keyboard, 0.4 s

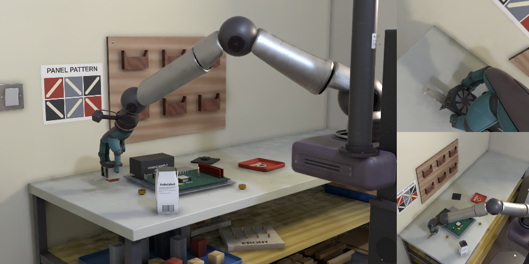R -259 372 1571, 0 100 0, -61 0 79, 42, tips 15 18 124, 23 75 125, 6 75 126, -9 40 59, -21 41 54. Base. Camera 445, 0 17 99, 100 0 0

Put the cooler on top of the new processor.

> d70 r41 w13 x15 ring -1 1 -1 little 0 1 -2
